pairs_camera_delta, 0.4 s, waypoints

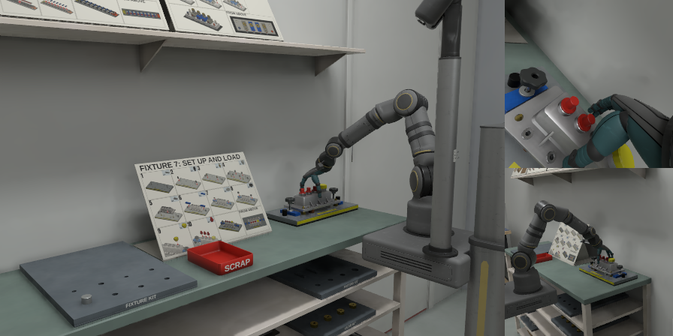R 227 99 1780, 2 99 15, -66 -11 74, 78, tips 13 -5 104, 17 85 105, 4 85 105. Base. Camera 463, -1 -99 -16

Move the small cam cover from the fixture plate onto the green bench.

position x=+10 y=+10 z=+11 rotation rx=+0.0 ry=+0.0 rz=-0.1 grip=-2 thumb thumb_x=+0 thumb_y=+0 thumb_z=+0 index index_x=+0 index_y=+0 index_z=+0 middle middle_x=+0 middle_y=-1 middle_z=+0 | base forward=+0 left=+0 turn_left=+0.0
